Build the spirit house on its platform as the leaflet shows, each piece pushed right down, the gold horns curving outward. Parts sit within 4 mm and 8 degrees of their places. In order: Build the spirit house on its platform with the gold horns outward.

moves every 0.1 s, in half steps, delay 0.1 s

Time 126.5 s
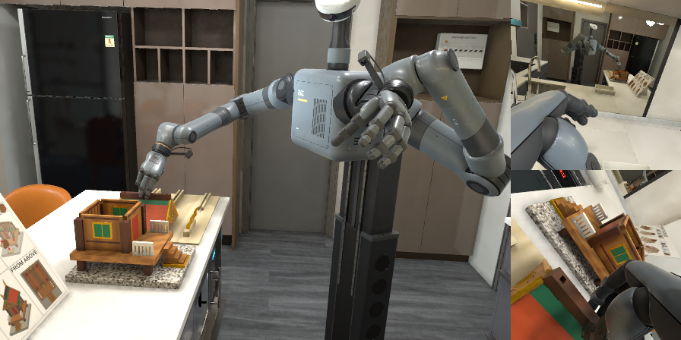C516 R412617575463593502493500400013t517531624i525561625m506561625r487540566e488552662 L540539420429566475478512597096t517513622i529394623m506393625r482393621e636565479

Rt505534483i499482492m500483491
R500500500t505533484r500500497
Ri498481493m500483492r500500497
Rt505533485r500500497
Rr500500497
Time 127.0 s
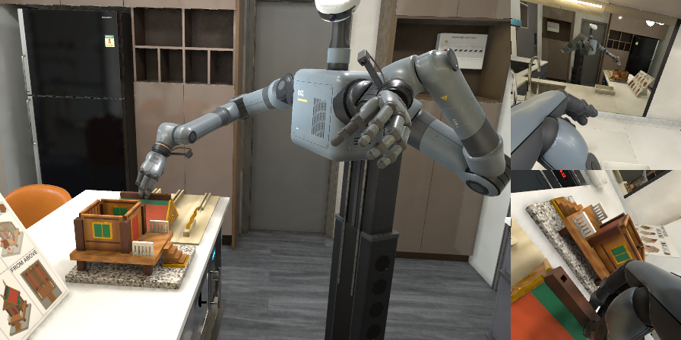C516 R411617575463593502493500400010t517533623i525560625m506560624r487540562e488552662 L540539420429566475478512597096t517513622i529394623m506393625r482393621e636565479

hold
Rt505534484r500501497
R500492500
R500480500
R498456499r500501499
R501428498
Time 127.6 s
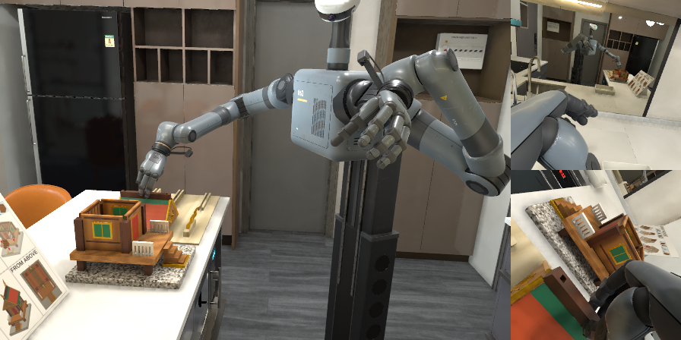C516 R411616575463593502493500400010t517533623i525559625m506560624r487541558e488552662 L540539420429566475478512597096t517513622i529394623m506393625r482393621e636565479

R502404499
R502392499
R501392490
R499392475e483462493
R497406455e471480479
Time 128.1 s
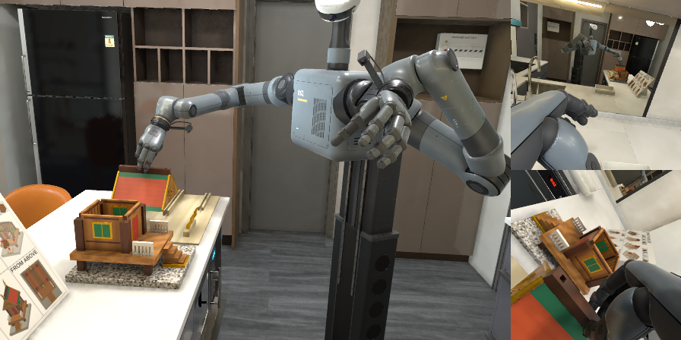C516 R411591574463593502493500400010t516533623i525559625m506560625r487542557e487540664 L540539420429566475478512597096t517513622i529394623m506393625r482393621e636565479

R492424429500498500500
R490448407
R489470397
R489486392
R489494390
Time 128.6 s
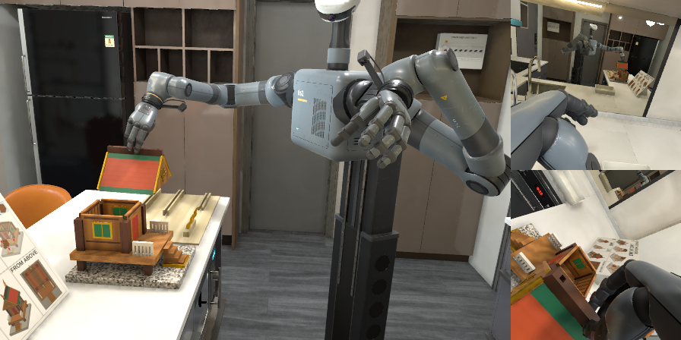C516 R409574554463593502494500400010t517533623i525559625m506560625r487542557e474542651 L540539420429566475477512597096t517513622i529394623m506393625r482393621e636565479

R491496391
R491496391
R491496397
R493498406
R493498425
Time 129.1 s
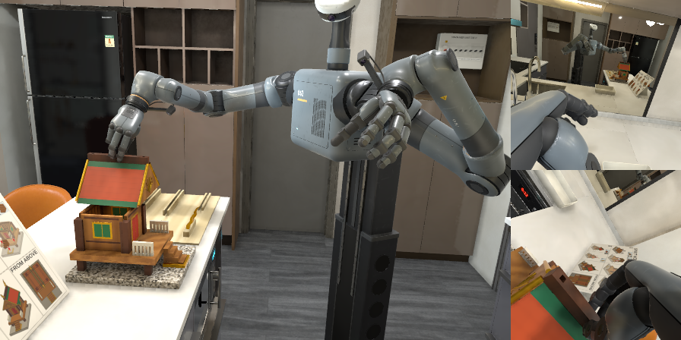C516 R406573525463593503494500400010t517533623i525559625m506560625r487542557e462546625 L540539420429566475477512597096t517513622i529394623m506393625r482393621e636565479

R494498450
R497500474500498500500
hold
hold
hold
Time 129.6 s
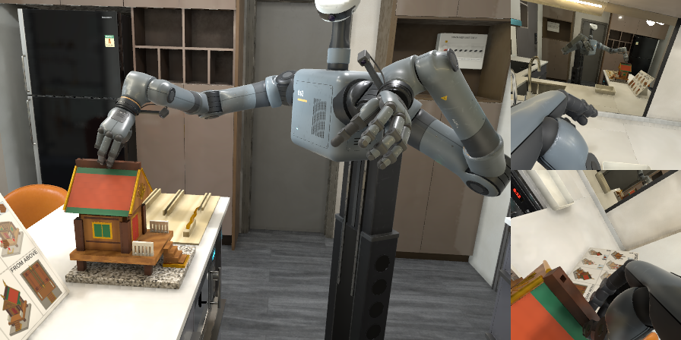C516 R405573512464593503495501400010t517533623i525559625m506560625r487542557e460546613 L540539420429566475478512597096t517513622i529394623m506393625r482393621e636565479

hold
R499498502498500501500
R499498502496500501500
R499498504496500499500
R501498504496500499500
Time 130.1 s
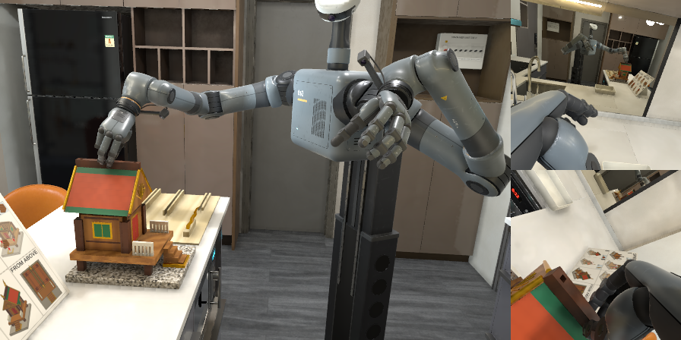C516 R404573512463593501494499400010t517533623i525559625m506560625r487542557e460546614 L540539420429566475478512597096t517513622i529394623m506393625r482393621e636565479

R501504504496500499500
R502510501
R500512500
R501514498
R502514501
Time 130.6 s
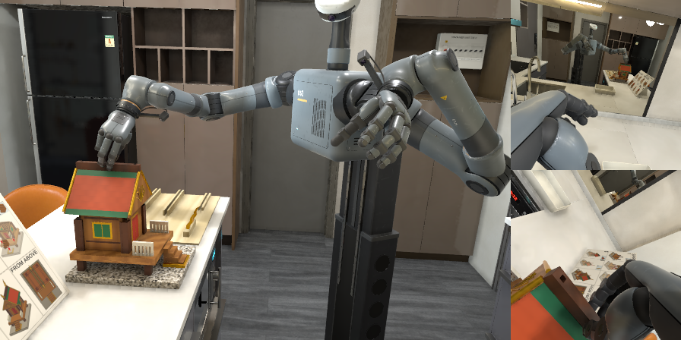C516 R404575513464593499494497400010t517533623i525559625m506560625r487542557e461548615 L540539420429566475478512597096t517513622i529394623m506393625r482393621e636565479

R502510501
Ri498481491r500501499
R499500502
R499498502
hold
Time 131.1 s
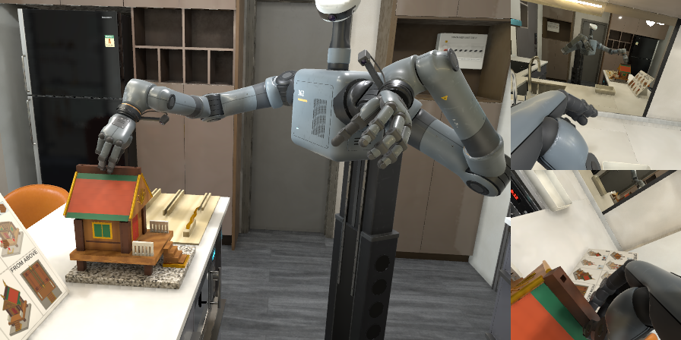C516 R404577513464593499495497400010t516533623i525559625m506560625r486543556e461549615 L540539420429566475478512597096t517513622i529394623m506393625r482393621e636565479

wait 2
R500500500t503518494i499490496m500491496
Rt501500500i500499500m500499500
Rt500499500i500501500m500501500
Rt500499500i500501500m500501500
Rt500499500i500502500m500502500
Rt500498500i500502500m500503500
